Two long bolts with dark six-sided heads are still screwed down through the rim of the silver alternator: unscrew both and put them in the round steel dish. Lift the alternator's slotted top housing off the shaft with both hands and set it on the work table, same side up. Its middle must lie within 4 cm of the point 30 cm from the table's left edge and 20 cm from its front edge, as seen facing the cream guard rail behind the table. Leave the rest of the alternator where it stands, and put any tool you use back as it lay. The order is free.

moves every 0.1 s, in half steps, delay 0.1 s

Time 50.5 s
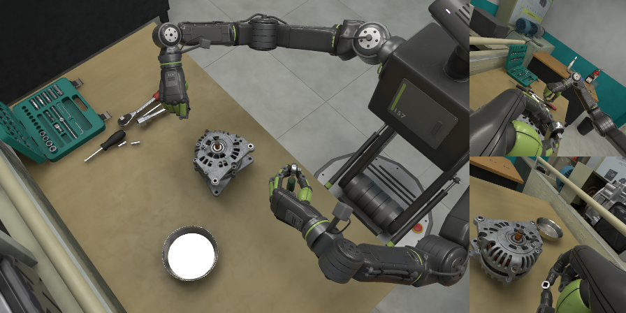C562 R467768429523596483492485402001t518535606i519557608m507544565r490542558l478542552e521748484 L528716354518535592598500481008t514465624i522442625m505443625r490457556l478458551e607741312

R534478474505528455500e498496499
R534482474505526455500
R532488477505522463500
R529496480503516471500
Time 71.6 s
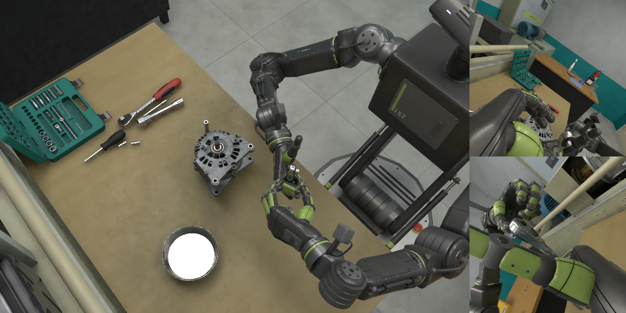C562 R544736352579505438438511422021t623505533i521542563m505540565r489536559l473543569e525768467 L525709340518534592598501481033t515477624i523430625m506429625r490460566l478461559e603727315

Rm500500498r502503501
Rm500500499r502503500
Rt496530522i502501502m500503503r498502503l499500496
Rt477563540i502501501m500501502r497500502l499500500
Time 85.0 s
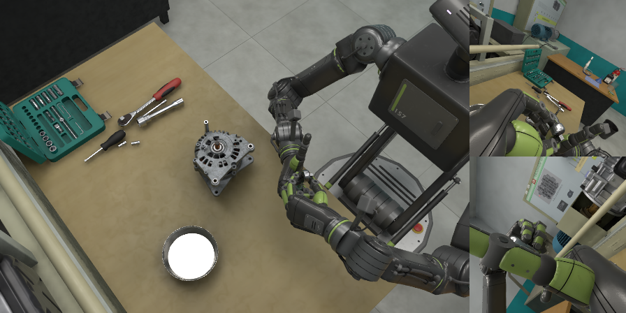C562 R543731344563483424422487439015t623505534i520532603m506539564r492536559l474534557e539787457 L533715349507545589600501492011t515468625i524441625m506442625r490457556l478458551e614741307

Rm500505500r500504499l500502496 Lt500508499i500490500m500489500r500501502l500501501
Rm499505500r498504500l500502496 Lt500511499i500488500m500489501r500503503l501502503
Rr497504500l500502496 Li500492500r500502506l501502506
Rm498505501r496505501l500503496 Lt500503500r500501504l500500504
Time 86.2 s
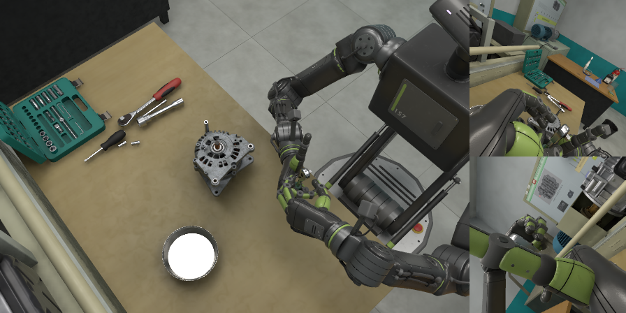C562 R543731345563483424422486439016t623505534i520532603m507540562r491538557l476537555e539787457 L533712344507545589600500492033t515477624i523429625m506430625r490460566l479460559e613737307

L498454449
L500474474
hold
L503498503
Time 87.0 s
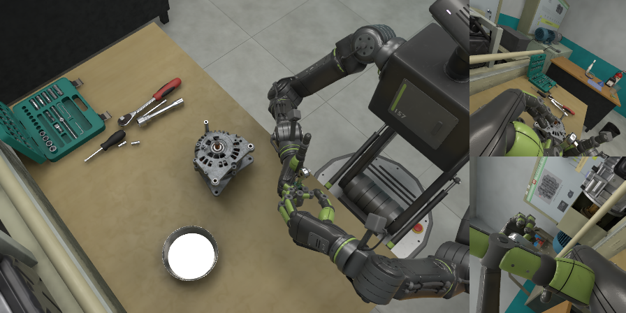C562 R543731345563483424422486439016t623505533i520531603m507540561r492538556l476537555e539787457 L532707338500544590600501500033t515477624i523429625m506430625r490460566l479461560e616734304

L528516523508454506500
L528514526508452506500
L527516527509452505500
L521512525507460504500
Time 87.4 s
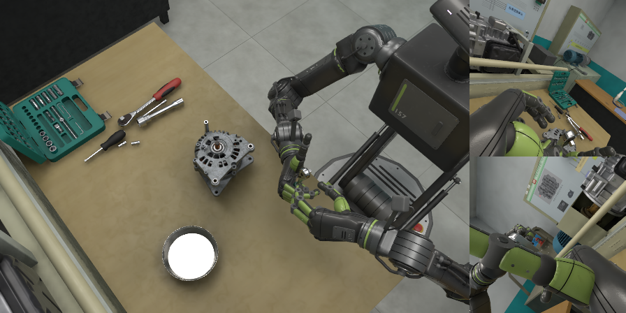C562 R543731344563483424422486439016t623505533i520531603m507540561r492538556l476537555e539787457 L537711342466539586594504535033t515477624i523430625m506430625r490460566l479461560e632744297

L513506516505480504500
hold
hold
hold
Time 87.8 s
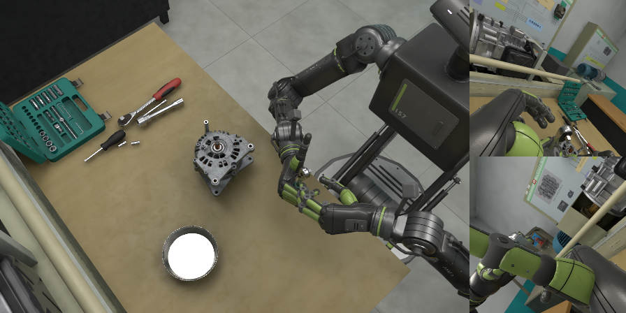C562 R543731344563483424422486439016t623505533i520531603m507540561r492538556l476537555e539787457 L538712344458536583590505544033t515477624i523430625m506430625r490460566l479461560e636746296

hold
hold
L502496504
hold
hold
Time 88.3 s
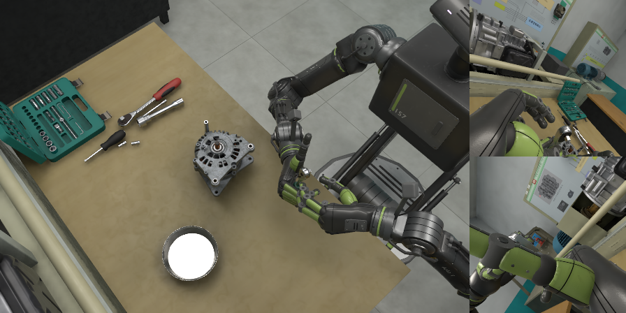C562 R543731344563483424422486439016t623505533i520531603m507540561r492538556l476537555e539787457 L538712344458537583590505543033t515477624i523430625m506430625r490460566l479461560e636745296

hold
L496502512t500499500m500501500
L491508521t500493499i500503500m500504499r500500499l500500499
L488512527t500497500m500503500r500500501l501500500
L490512525t500494499m500503499r500500499
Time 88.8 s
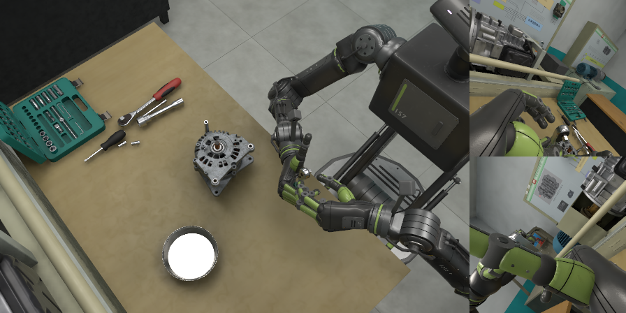C562 R543731344563483424422486439016t623505533i520531603m507540561r492538556l476537555e539787457 L536713347458536583590505543027t515474624i523431625m506432625r490460565l478461559e634746297

L495506516t500502500i500499500m500499500r500500501
L501500506t500493499i500504499m500503499r500500499l500500499
Lt500502500i501500500m500499500r500500501l499500500
Lt500495499i500503499m500503499r500500499l500500499
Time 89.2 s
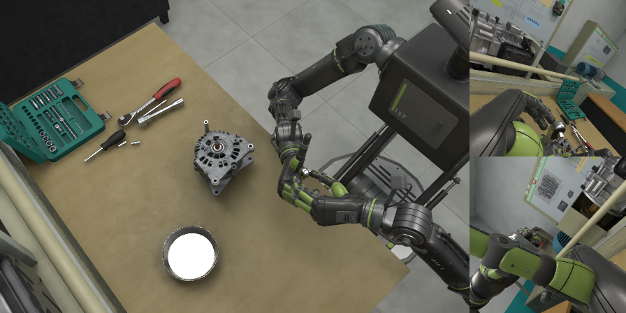C562 R543731344563483424422486439016t623505533i520531603m507540561r492538556l476537555e539787457 L535715349458537583590505543021t515470623i523434625m506434624r490460566l479461559e633747298

Lt500499501i500503501m500503501r500500501l500500501
Lt500499501
Lt500499501i500503501m500503501
Lt500497500i500506500m500505500
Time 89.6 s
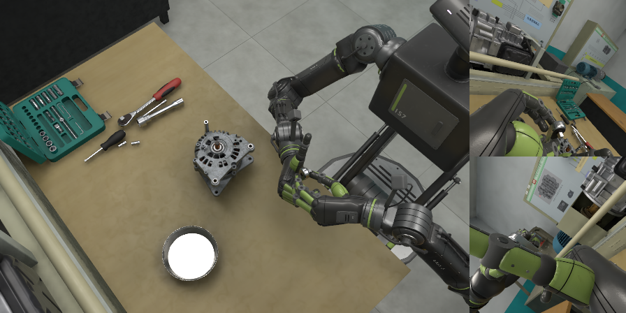C562 R543731344563483424422486439016t623505533i520531603m507540561r492538556l476537555e539787457 L535714349458537583590505543018t515469624i524436626m506437625r490460566l479461560e633747298

Lt500496500i500501500m500505500
Lt500496500m500505500
Lt500497500m500500499
Lt500496500
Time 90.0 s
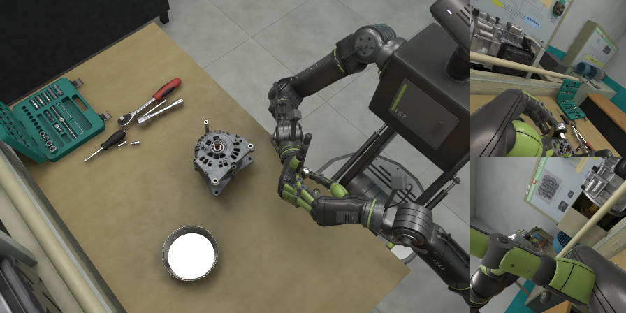C562 R543731344562483424422486439015t623505533i520531602m507540561r492538556l476538555e539787457 L535714349458537583590505543012t515465624i524438626m506440626r490460566l479461560e633747298

Lt499500500i500502499m500503499
Lt500494498i499506498m500507498r500500498l500500499
Lt501489496i499509498m500509497r500500497l501500497
Rt500499500m498500503r498500503l503500499 Lt501485494m500509496r500500497
Rm497501506r497500505l503499498 Li499507498m500507497r500500497l501499497
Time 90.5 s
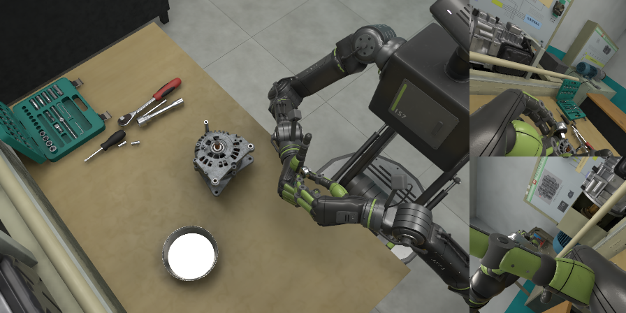C562 R543731344562483424422486439015t623505533i520531602m507540561r492538556l476538555e539787457 L535715349458537583590505543007t516463624i524440625m506442625r490460564l479461558e633747298

Rm497502507r497501506l504499497 Lt501485495i499508497m500508497r500500497l501499497
Rm497503505r497502505l503501497 Lt501486495r500500497
Rm498503501r499502501l502502497 Lm499508497r500500497l500500498
Rm500502496r501500497l500503498
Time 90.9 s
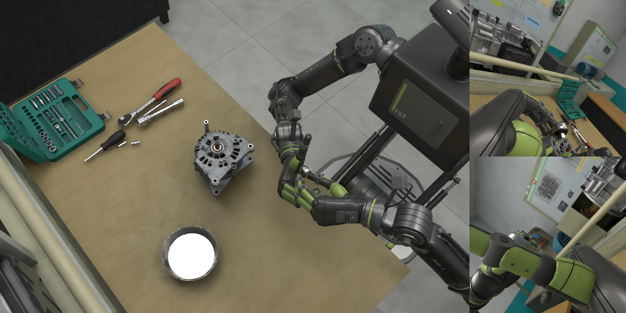C562 R543731344562483424422486439013t623507535i520530601m503541569r488538563l479536554e539787457 L535715349458537583590505543006t516463624i524440625m507443625r490460561l479460555e633747298

Lt501489496i499505498m499506497l500500498
Lt500496499i500502499m500502499r500500501l501500500
Rm503499494r501500498l498501501 Lt500501500i500499500m501499500l501500501
Rm503499493l498501502 Lt500503500i500497500m501497500
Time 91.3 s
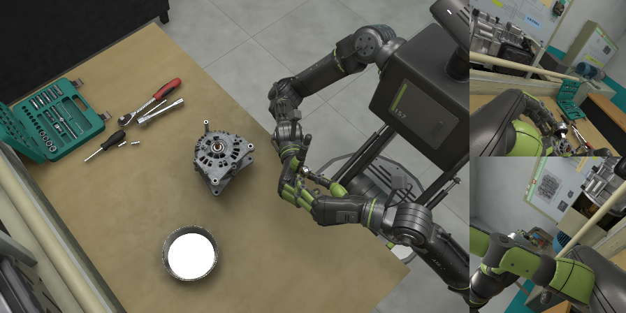C562 R543731344562483424422486439014t623506535i520530601m504541567r490537560l479537554e539787457 L535715349458537583590505543008t516463624i524439625m506442625r490460560l479460554e633747298

Rm504500493r500501498l497502502 Lt500505500i500495500m501495500l500500501
Rm503502495r500501497 Lt500506500i499495500m500493500r500500502l500500502
Ri500499498m501502499r500501497l499502499 Li499498500m499495500l500501502
Rm498503503r500501498l502501497 Lt500503500m499498500r500500502l500501503
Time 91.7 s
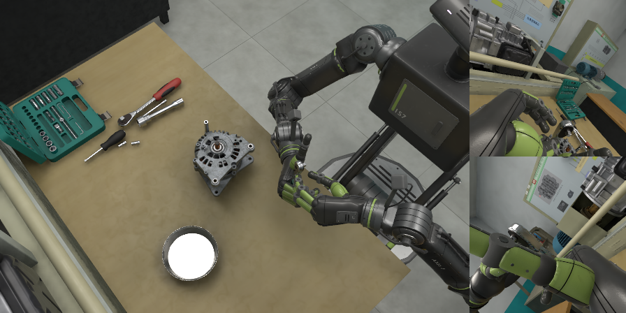C562 R543731344563483424422486439013t623506535i520529601m508540559r490538558l476538557e539787457 L535714349458537583590505543019t516469624i524434625m507436625r491460562l479460556e633747298

Li500501500r500500502
Lr500500502l500500502
L502498501503500500500r500500502
Rm499498502r500500503l500499499 L499502504513506503500l500500501
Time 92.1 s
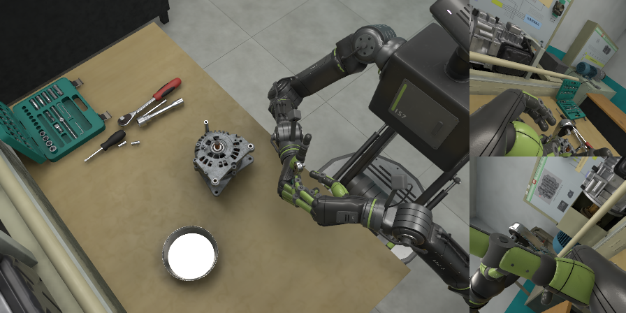C562 R543731344563483424422486439014t623506534i520529600m506541563r490538557l478538555e539787457 L535714349458536583590505543021t515470624i524435625m506435625r491460564l479461558e633747298

Rm498497504r500500504l500499498 L498504506525512507500r499500502l500500501
Rm497497504r500500505 L496506505531514507500
Ri500499499m498499502r499500503 L496506505531514507500
Ri500499498m501501499r499500500l500502498 L499502504519508505500
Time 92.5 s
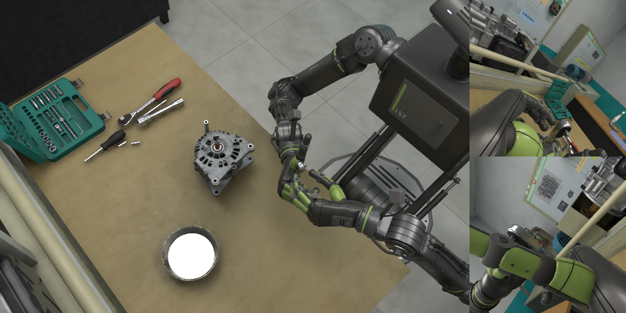C562 R543731344563483424422486439013t623506534i520529599m504538567r490537562l477536554e539787457 L534715350464519591593501536021t515470624i524435625m506435625r490460566l479461559e632756301

Ri500499497m502502497r499501496l500503498
hold
Rr501500497l500501501
Ri500499498m501501499r502500498 L502498501
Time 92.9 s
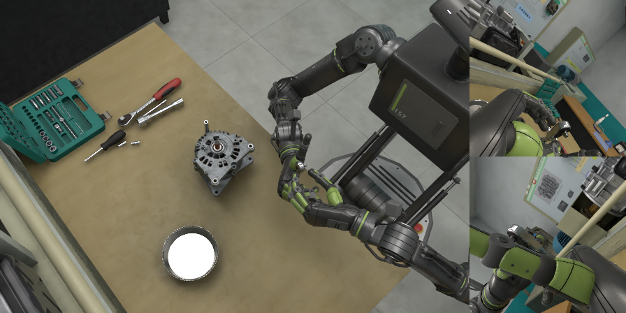C562 R543731345563483424422486439013t623506534i520528596m505540564r489538559l477537554e539787457 L534715351466513593594501534021t515470624i524435625m506435625r490460566l478461559e632757302

Ri500499497m501502499r502500498l500501502 L494496511495498503500
Ri500499497r502501498l500501500 L489494520491494505500
Rm500502499r500501499l499501499 L492494516
Rm499501499r499501501l498501497 L498498506499498502500
